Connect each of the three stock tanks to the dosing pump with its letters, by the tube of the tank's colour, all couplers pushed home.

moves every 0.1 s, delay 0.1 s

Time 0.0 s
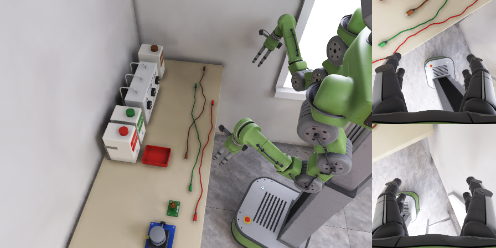C553 R608766575474595518552498585126t518426647i518574647m482574647r482426647e642742496 L546766416488594532567484573126t518574647i518426647m482426647r482574647e616746371

R501499499 L501500499
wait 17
L499499499t500499500i500501500m500501500r500499500
R499499498501499500500t500506500i500494500m500494500r500506500 L494499499500497500500t500494500i500506500m500506500r500494500
R498499498502498499500t500512500i500489500m500489500r500511500 L486500500500492499500t500488500i500512500m500512500r500488500e489500504
R496500498502496497500t500511500i500489500m500489500r500511500 L473501502501485497500t500489500i500512500m500512500r500488500e477501509
R494501498503493496500t500509499i500490499m500490499r500511499 L461502504501478496500t500491500i500511500m500511500r500489500e466504513
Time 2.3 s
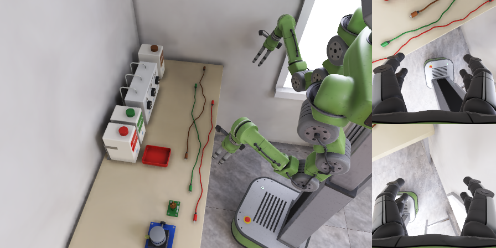C553 R608766574475595519550496586114t518435647i518565647m482565647r482435647e641742496 L542766416487594531560483578114t518565647i518435647m482435647r482565647e613746372

R492501498505491495500t500506500i500489500m500489500r500511500 L450502504501470495500t500494500i500511500m500511500r500489500e458504516
R491501498506490494500t500505500i500489500m500489500r500511500e497502498 L444502503502465495500t500495500i500511500m500511500r500489500e454504517
R490501498507488493500t500506500i500488500m500488500r500512500e494503495 L443502499503459495500t500495500i500511500m500511500r500489500e474502509
R490502497507487493500t500507500i500489498m500489498r500511498 L446502494504455496500t500493499i500511497m500511497r500489497
R489501496507487493500t500508500i500489494m500489494r500511494 L453501490505453496500t500492500i500511493m500511493r500489493
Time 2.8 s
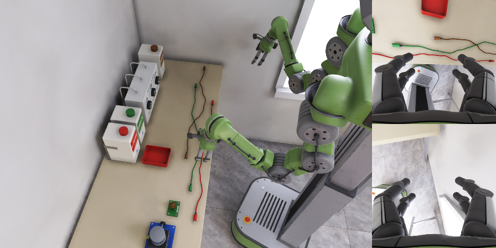C553 R603768574481595525532482593088t518445647i518549647m482549647r482451647e639743494 L513768418479595523500476597088t518555647i518451647m482451647r482549647e592747380

R487502495507486493500t500508500i500488488m500488488r500512487 L460501487506452496500t500491500i500512488m500512488r500488488
R486502494506485494500t500508498i500487486m500487486r500512486e497501496 L468502486507452497500t500491498i500512487m500512487r500488487e476508506
R484502493504486495500t500509494i500489490m500489490r500511490e495502496 L474503486508452497500t500491494i500511490m500511490r500489490e488507503
R482502490503486496500t500509491i500490495m500490495r500511496 L479503488510452497500t500491491i500511495m500511495r500489495
R482502488503485497500t500510487i500491498m500491498r500510498 L484503489512453496500t500490487i500510498m500510498r500490498
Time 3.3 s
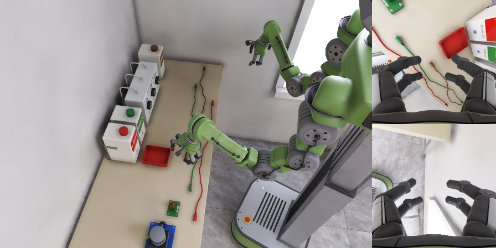C553 R595769571485594530504470595055t518459643i518530632m482530632r482470631e636745491 L494770411471595513423469556054t518540643i518470631m482470631r482530631e578747384

R482503485502485497500t500511489i500494499m500494499r500506499 L489504490513453496500t500489490i500505500m500505500r500495500
R480502482502485497500t500509493i500495499m500495499r500505499 L492504490513453496500t500491493i500504500m500504500r500495500
R480502480502485497500t500508497i500497500m500497500 L495504490514454496500t500493497
R481502480501485498500t500507499r500502500 L496504490514454496500t500493499i500502500m500502500r500498500
R481502479501485498500t500505499i500496499m500496499r500504499 L498503489514453497500t500495499i500504498m500504498r500496498
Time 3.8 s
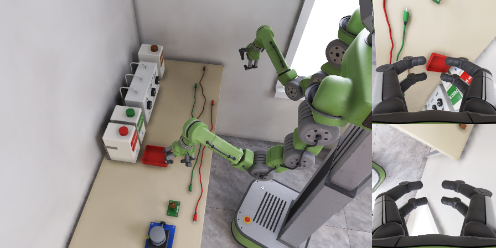C553 R584771563482594529475467591031t518474630i518521630m482521630r482479630e634746487 L488772406469595509409473470031t518526630i518479631m482479631r482521631e574748384

R481502479501485498500t500513495i500482491m500482491r500518491 L499503489514453497500t500487495i500518491m500518491r500483491
R482502479502485498500t500503500i500500501m500500501r500499500 L500503489514454497500t500498500i500500501m500500501r500501500
R483502479502485498500t500500502i500504502m500504502r500495502 L501502489514454497500t500493497i500509496m500509496r500491496
R483502478501485498500 L502502488515453497500t500504503i500491504m500491504r500509504
R484502478501485498500 L503502488515453497500
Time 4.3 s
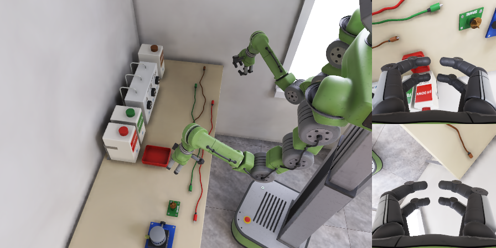C553 R573772551479594527449466579021t518481630i518518630m482518630r482482629e633747483 L488774400468594507466495406013t518516628i518488627m482488627r482513627e575749383

R485502478502485498500 L504502488514454497500
R485502477502485498500 L504501488514454497500r500504502
R486502476502485498500 L504501488514454498500
R487502477502485498500 L504501489514455498500
R489502481501488498500 L504500490512461499500
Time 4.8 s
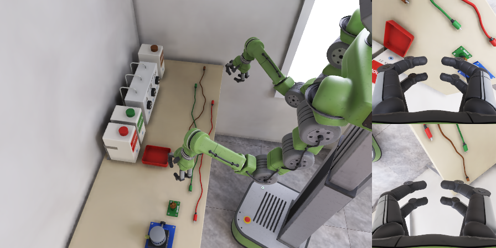C553 R564774539476594524427466560024t518480631i518520630m482520630r482480630e632748479 L489775394468595504550521416024t518520631i518480630m482480630r482520631e577750381

R491501485501490499500 L503500492509470499500
R494501490501493500500 L502500495506480500500
R497501494500496500500 L502499497504488501500
R500500497 L502499499502494500500
hold
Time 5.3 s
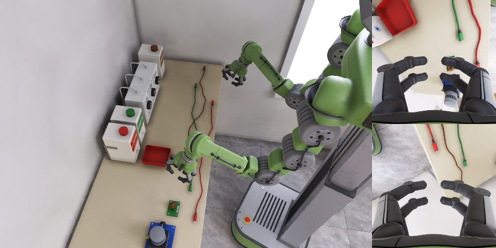C553 R560775533474594522419467549024t518480631i518520630m482520630r482480630e632748476 L490775390467594503580530448024t518520631i518480630m482480630r482520631e579751380

hold
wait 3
R502499500 L502499499
hold
hold
hold
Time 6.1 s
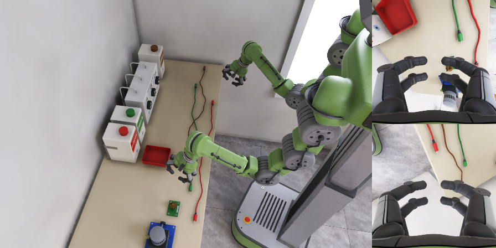C553 R561774533474594522419467549024t518480631i518520630m482520630r482480630e632748476 L490775390467594503580529448024t518520631i518480630m482480630r482520631e579751380

B502498502
B508492508
B516483517
B525475527
B532468534
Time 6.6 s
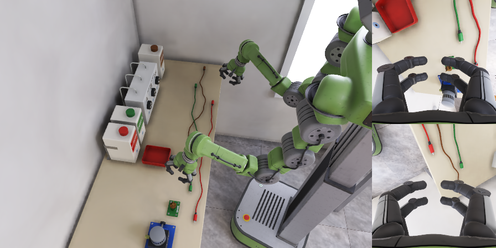C553 R555773535473594521418466546024t518480631i518520630m482520630r482480630e629748481 L490775390467594502582530451024t518520631i518480630m482480630r482520631e578751383

B538462540
R499501502 B543458544
B546456548
B546456548
B546456548
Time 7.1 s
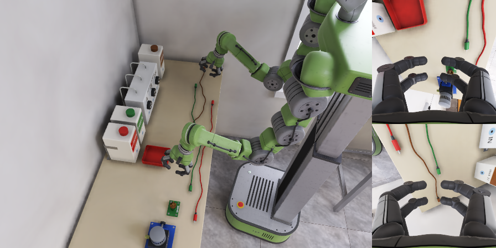C553 R526774551470594516411467532024t518480631i518520630m482520630r482480630e610748507 L486775397467594496589529465024t518520631i518480630m482480630r482520631e575751402

B543458545
B539462541
B533468535
B526474528
B518481520
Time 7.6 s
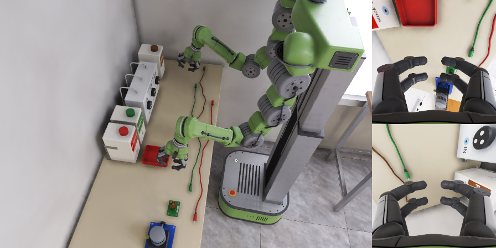C553 R497775560468594511407467518024t518480631i518520630m482520630r482480630e586748530 L480775402468594491593529479024t518520631i518480630m482480630r482520631e568751421

B510490511
hold
hold
hold
hold
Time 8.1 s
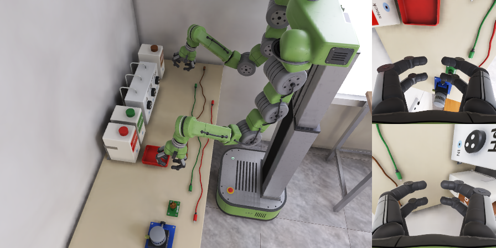C553 R493774560468594510407466515024t518480631i518520630m482520630r482480630e580748534 L480775402468594490594529482024t518520631i518480630m482480630r482520631e566751425

hold
hold
hold
hold
hold
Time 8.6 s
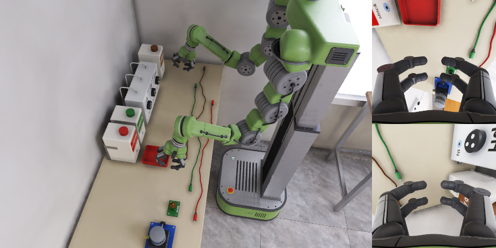C553 R492774560468594510407467515024t518480631i518520630m482520630r482480630e579748534 L480775402469594490594529482024t518520631i518480630m482480630r482520631e566751425

hold
R501504500e499505500 L501504500e499505500
R500513501e499513500 L500512501e499513500
R500521501e499519500 L500520501e499519500
R500525500e501522500 L500525500e501522500
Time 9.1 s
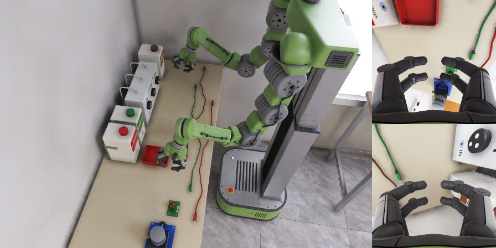C553 R492778560468594510407467515024t518480631i518520630m482520630r482480630e580751534 L480779402469594490594529482024t518520631i518480630m482480630r482520631e566754425

R501526499e501523499 L501526500e502522500
R502522499e500522500 L502522500e501522500
R502519500e499521500 L502520500e499521500
R501517501e498520501 L501517500e498521499
R501511501e497517501 L501511500e496517499
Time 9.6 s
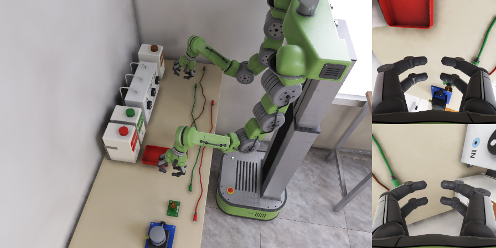C553 R492791560468594510407467515024t518480631i518520630m482520630r482480630e580763534 L480792402469594490594529482024t518520631i518480630m482480630r482520631e567765426

R501504500
hold
L501499500
hold
hold
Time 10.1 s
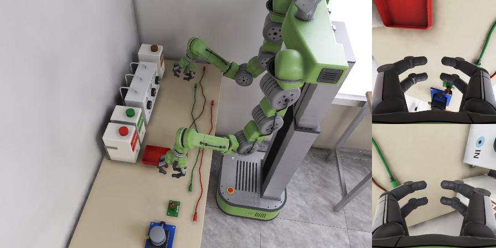C553 R492793560468594510407467515024t518480631i518520630m482520630r482480630e579767534 L480794402469594490594529482024t518520631i518480630m482480630r482520631e566770425

R505501499499500498500 L506501499501500498500
R510503497499499495500 L513503497501499495500
R518507494498498490500 L522506494502498491500
R525510491497497487500 L530509492503498487500
R528510490497497486500 L534511492504498485500
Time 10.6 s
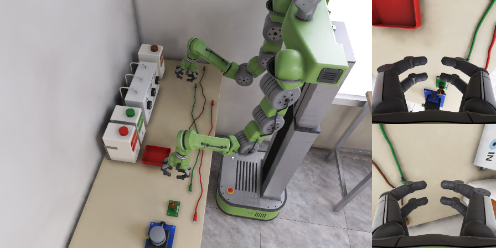C553 R498795558478597508404477514024t518480631i518520630m482520630r482480630e580767534 L487796400478597492597520484024t518520631i518480630m482480630r482520631e566770425

R528512491497497485500 L534512492504498486500
R526516492498497487500 L530515492503499489500
R522518493498498491500 L525516493502499491500
R515516495499499495500 L517514496e509496502
R508511497 L509510499
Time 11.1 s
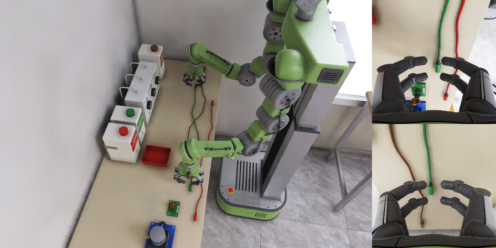C553 R512804553499600503400499510024t518480631i518520630m482520630r482480630e583766533 L503804396499600498599501487024t518520631i518480630m482480630r482520631e570769424

R503506499 L504506500
hold
hold
hold
R501505500 L501506499
R501512499500499500500 L502512499
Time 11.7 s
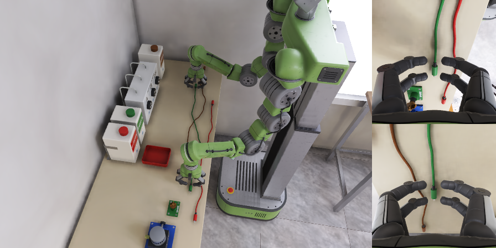C553 R513806553500600503400499510024t518480631i518520630m482520630r482480630e585766533 L504806396499600497599500487024t518520631i518480630m482480630r482520631e572768425

R501514499 L502514499
R500512499 L501513500
R500508499 L501510500
R501506500 L501507500
hold
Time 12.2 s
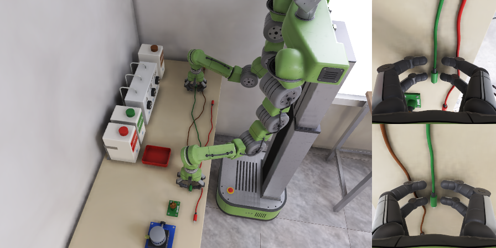C553 R513812552500600503400500509024t518480631i518520630m482520630r482480630e586767532 L504813396499600498599500487024t518520631i518480630m482480630r482520631e574770426

hold
hold
Rt500505500i500497500m500497500r500503500 Lt500496500i500502500m500502500r500497499
Rt500507500i500495500m500495500r500505500 Lt500494500i500505500m500505500r500495499
Lr500495500
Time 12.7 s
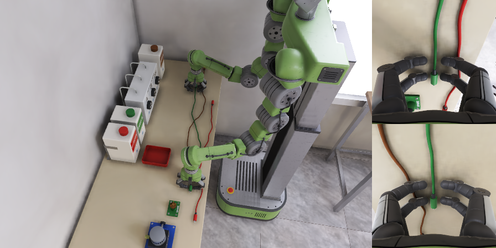C553 R513813552500600503400500509021t518482631i518519630m482519630r482481630e586768532 L505813395499600498599500487021t518518630i518481630m482481630r482519630e574770426

Ri500495500m500495500r500505500 Li500505500m500505500r500495500
Rt500502500i500495500m500495500r500505500 Lt500498500i500504500m500505500r500496500
Rt500502500i500495500m500495500r500505500 Li500504500m500505500r500495500
Rt500503500i500495500m500500499r500499500 Lt500497500i500504500m500499500r500501500
Rt500504500i500495500m500501500r500499500 Lt500497501i500504501m500499500r500501500
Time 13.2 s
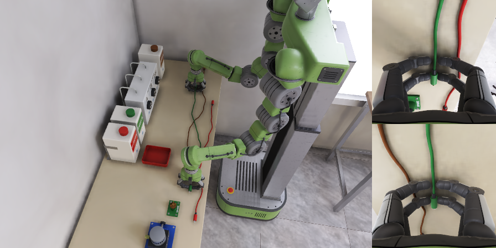C553 R513813552500600503400500509008t518488631i518511631m482513631r482486631e586768532 L505813395499600497599500487009t518513630i518488630m482486631r482514631e574770426

Ri500495500 L501500500t500497501i500504501
Rt500504500i500495500 Lt500496500i500505500
Rt500504500i500495500 Lt500496500i500505500
Rt500505499i500494499 Lt500496500i500506500
Rt500506496i500490494m500491496r500509496 Lt500501500i500503500
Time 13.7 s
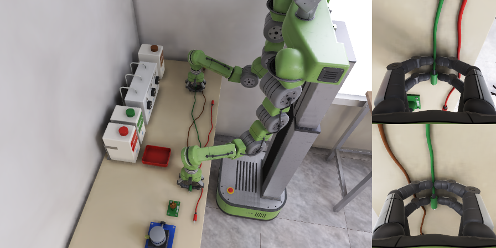C553 R513813552500600503400500509001t518491632i518508632m482514631r482485631e586768532 L505813395499600498599501487002t518509631i518491631m482485631r482515631e574770426

Rt500517486i500474479m500475483r500525483 Lt500490492i500517488m500517490r500482490
Rt500526475i500464461m500465467r500536467 Lt500479482i500530472m500531475r500469475
Rt500528472i500462456m500464463r500537463 Lt500473474i500536458m500537463r500463463
Ri500463457 Lt500474476i500535461m500536465r500465465
Rt500526474i500462458m500464464r500537464 L501498500t500475477i500535462m500536466r500465466
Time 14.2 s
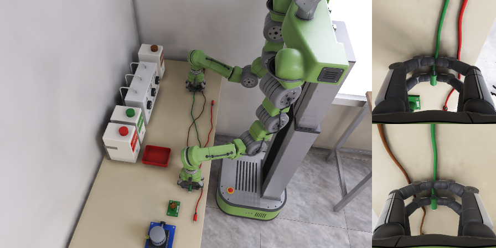C553 R513813552500600503400500509000t518494630i518507631m482511629r482487629e586768532 L505814395499600498599500487000t519507629i518494629m482488628r482511628e574770426

R501498500 L501497500t500475478i500535463m500536467r500465467
R501494499t500526474 L501494501
R501490499t500526474m500463464r500538464 L501491501t500475477i500536462m500537466r500464466
R501487499 L501486502t501474477
R501484498t500527473i500461457m500463463r500538463 L501484502t501474476i500537461r500463466
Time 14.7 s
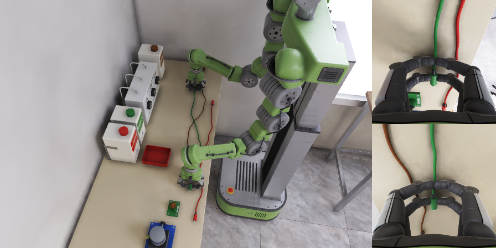C553 R513810552500600503400499509000t519495630i518507631m482511629r482488629e586767532 L505811396499600497599500487000t518505629i518495629m482488628r482511628e574770426

R501483498 L501483502t499476478m500538465
R500485499m500462463r500538463 L501485502i500536463
R500491499i500460456r500539463 L501490501i500536462r500462465
hold
Rm500461462 Li500536461r500462464
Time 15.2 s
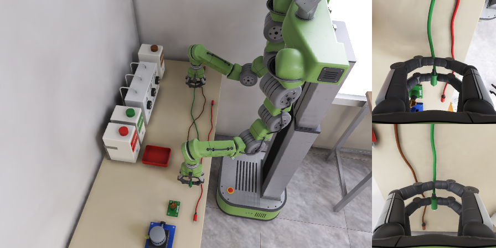C553 R513804551500600503400499509000t517495630i518507631m482511630r482488630e584765532 L505804397499600497599501487000t518504629i518495629m482489629r482512629e572768425

Rt501527472i500459455r500539462 Lt501476477
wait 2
Ri500459453m500461461r500539461 Li500537460
hold
Rt499528471i500459454
hold
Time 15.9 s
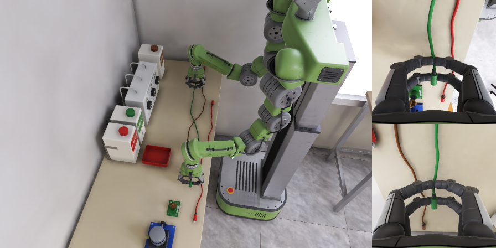C553 R513804551500600503400500509000t519495631i518507632m482511630r482488630e584765532 L505804396499600497599500487000t518504629i518495630m482489629r482512629e572768425

hold
hold
R497492500500499502500 L496493503499501502500
R492484499501497504500 L489485505498503504500
R484473499503493508500 L481473509497507507500
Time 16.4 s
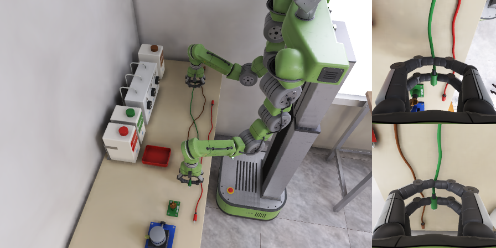C553 R512802551498600503400498508000t521495631i518508632m482511630r482488630e584765532 L503802397497600496599502486000t518504629i518495630m482489629r482512629e572768425

R477464499504490511500i500459453 L474464512496510510500
R475460498503489512500 L470460515496512511500
R477462497503488511500 L471462515496514511500
R479467495504486509500 L473466516497516509500
R482472494504485507500 L475471517497516507500
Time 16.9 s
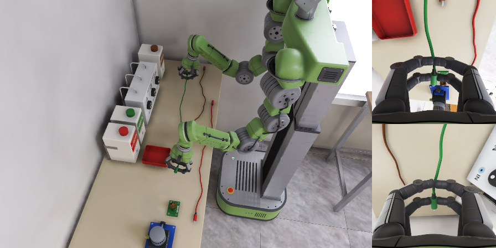C553 R499783550478597507403479487000t521495631i518508632m482511630r482488630e578762533 L488783404478597492592518465000t518504629i518495630m482489629r482512629e565765425

R487478493504484505500 L478478517496517505500
R489483491504484504500 L481482518496518504500
R491487489504484502500 L484487519497518503500
R492489488504483501500 L486489520497518502500
R493492487503483500500 L488492523497518501500
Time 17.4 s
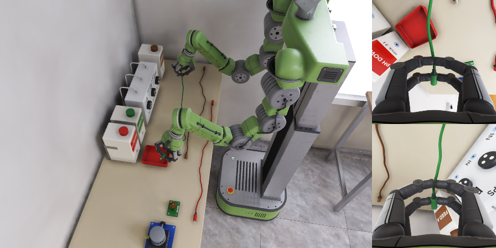C553 R491773545469595507413475457000t521495630i518508632m482511630r482488630e572760532 L476773414469595494574520436000t518504629i518495630m482489629r482512629e557761426

R493494485503484500500 L490493526497518500500
R492495482503484500500 L492495528497518500500
R492497480503483499500 L493496530497518500500
R492499479503483499500 L495498532497518499500
R491500477503483499500 L496499534498518499500
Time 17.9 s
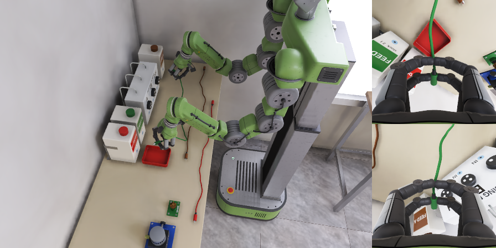C553 R486770535469595503431479431000t521495630i518508632m482511630r482488630e568758530 L471771429468595499548515414000t518504629i518495630m482489629r482512629e553758430

R490502477503483498500 L496502535498518498500
R490504478503484498500 L495504534497518498500
R489509479503484497500 L493508532497518498500
R487513481503484497500 L492513530498518497500
R485522485503484496500 L489522525497517495500
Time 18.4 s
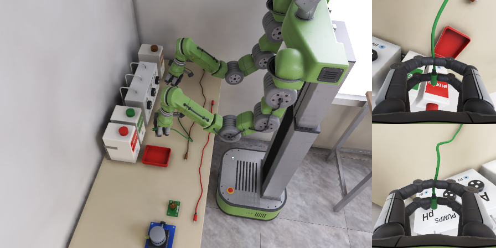C553 R480774523473596499455487411000t521495630i518508632m482511630r482488630e562756527 L467774448473596504516508402000t518504629i518495630m482489629r482512629e549756435

R483530489503484494500 L486530520496517494500
R481539494503486493500 L484538516496515494500
R480545496503488493500 L484544513497513494500
R484544498503491494500 L487544508498510494500
R490537499502494495500e493499499 L491538505498506495500e489491503
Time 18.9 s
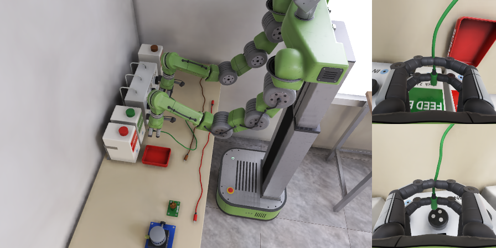C553 R470794519486599499479497402000t521495630i518508632m482511630r482488630e553755525 L459794457487599503489501401000t518504629i518495630m482489629r482512629e541755440

R495526500502497497500 L495527503499503497500
R498515500501499499500 L499516501499502499500
R500507500 L500506500
R501502501500500500500
hold
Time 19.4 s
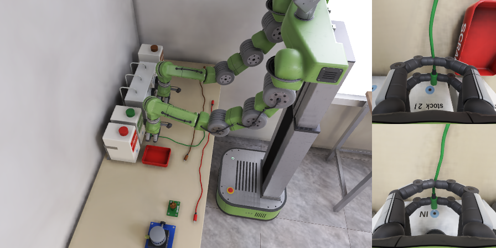C553 R467805518491600501483499401000t521495630i518508632m482511630r482488630e549754524 L457805459491600501483500401000t518504629i518495630m482489629r482512629e537753441

R501499500
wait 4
L501499500
hold
hold
R497498500500501497500 L499499503500500498500
R493497500500501495500 L498498506500501496500
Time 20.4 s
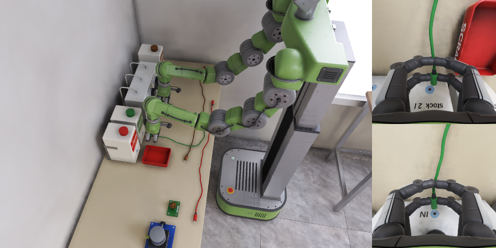C553 R467805519492600501483500401000t521495630i518508632m482511630r482488630e549754524 L457805459492600501483500401000t518504629i518495630m482489629r482512629e538753441

R494498500499501496500 L497497506499501496500
L496498504
R500499501 L497499502
R498498501 L497499501
R497498501500500501500 L497498501
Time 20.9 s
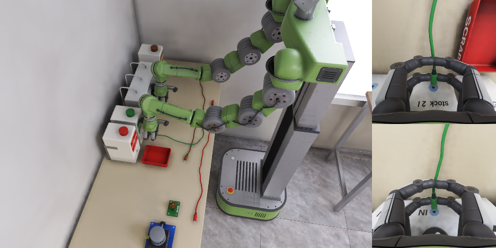C553 R464805519497600500482500402000t521495630i518508632m482511630r482488630e544750524 L455805461496600501483500402000t518504629i518495630m482489629r482512629e533749443

R497499501 L497498501501500501500
R497499501501500502500 L497500501501500502500
R497498501501500504500 L497499500500500504500
R496497501501500505500 L496498500500500505500
R495496501500500504500 L494497501501500505500
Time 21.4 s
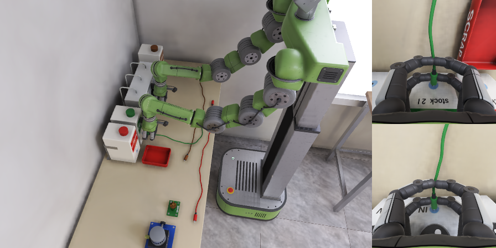C553 R463804519493600501482500402000t521495630i518508632m482511630r482488630e544749524 L453805461492600501483500402000t518504629i518495630m482489629r482512629e532749443

R493495501500500503500 L492495501
R491494502m500461460 L491494501
R490493502r500539460 L489493502500500502500m500538463
R489492502 L488493502
R488493502 L487493502r500462463
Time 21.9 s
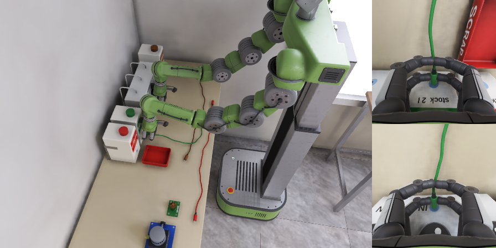C553 R462804519491600502483500402000t521495631i518508632m482511631r482488631e544749524 L452805461490599502483500401000t518504629i518495630m482489630r482512630e533750443

R487493502m500461459 L486492502
R488493502r500540459 L487493502
R487493502 L487493502m500538462r500462462
R486493502 L486493502
hold
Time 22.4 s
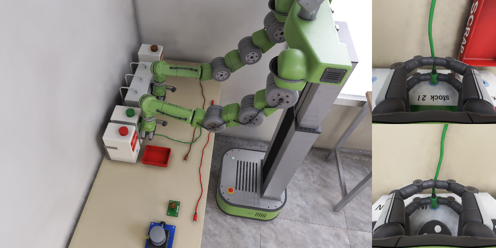C553 R461804519491600502483500401000t521495630i518508632m482511631r482488631e542748524 L451804462490599502483500401000t518504629i518495630m482489630r482512630e531748443

hold
R489494502 L489494501
R492495501 L492496501500500501500
R496497500500500501500 L496497500
R500498500500500500500 L499499499500500500500
R501499500 L500499499
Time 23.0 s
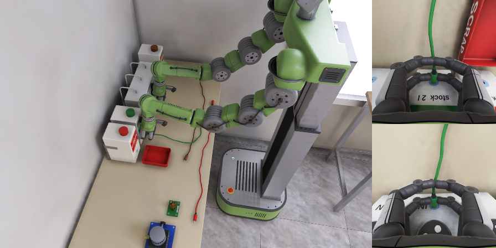C553 R461804519491600502483500401000t521495630i518508632m482511631r482488631e543748524 L451804462490599502483501401000t518504629i518495630m482489630r482512630e532749443

R501499500 L501499499
hold
hold
Rt497526475i500461459m500463464r500537464 Lt500479480i500534465m500535467r500465467
Rt497512488i500477480m500477482r500523482 Lt500492491i500519484m500522484r500478484
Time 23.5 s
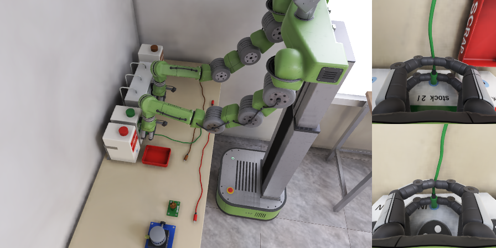C553 R461804519491600502483500401000t521495630i518508632m482511631r482488631e543749524 L451804462491600502483501401000t518504629i518495630m482489630r482512630e532749443

Rt498494497i500502495m500500496r500501496 Lt500510501i500495498m500500498r500500498
Rt498484500i500513497m500509499r500492499 Lt500516503i500484501m500491501r500509501
Rt499483501i500515498m500511500r500491500 Lt500517503i500481501m500490500r500510500
Rt499487501i500514501m500511501r500491501 Lt500513502i500484502m500490501r500510501
Rt500497499i500505501m500504501r500496501 Lt500504499i500494500m500496500r500504500
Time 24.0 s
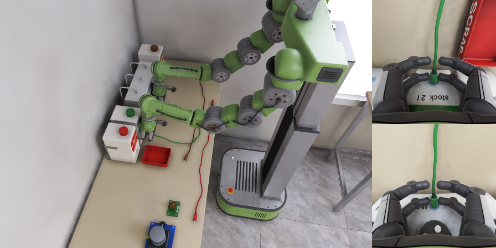C553 R461804519491600502483500402018t519482631i518516630m482517630r482483630e544749524 L451804461490600502483501401018t519518631i518484630m482482630r482518630e532750443

Rr500499500 Lt500499499i500500501m500500501r500500501
R502499500t500502500m500498500r500501500 Li500502500m500502500r500498500
Ri500499500 Lt500498500i500502500
hold
hold
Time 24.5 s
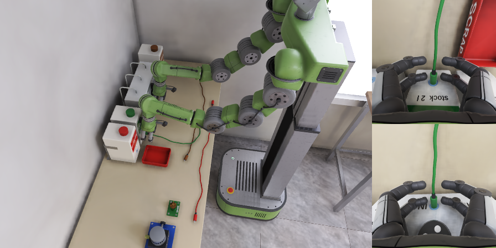C553 R461804519491600502483500402026t518479631i518521630m482521630r482479630e544749524 L451804461490599502483501401026t519521630i518479631m482479631r482521631e533750443

R506491499501500501500 L505493500500500501500
R512482499501501503500 L510485499501499503500
R522471505499504505500 L519476496502497505500
R531465512498508507500 L527471493503494506500
R534466521497512508500 L530475491504490506500
R533472527496515507500 L528483491504487506500
